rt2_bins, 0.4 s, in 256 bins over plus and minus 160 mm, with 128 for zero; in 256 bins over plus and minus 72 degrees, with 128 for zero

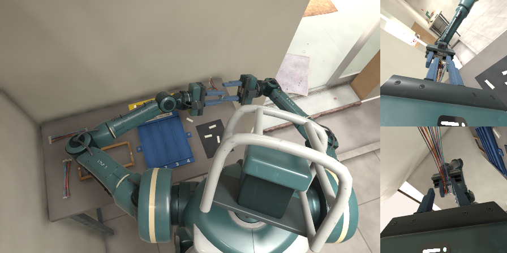R 494 1 950, -31 91 29, -52 9 -85, 46. L 465 22 960, 29 -92 -27, -53 9 -85, 24. Base. Camera -102 134 1812, 46 0 -89, 0 -100 1

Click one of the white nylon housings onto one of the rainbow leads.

0 125 137 123 130 125 124 162 128 128 128 128 128 128 255 128 128 128
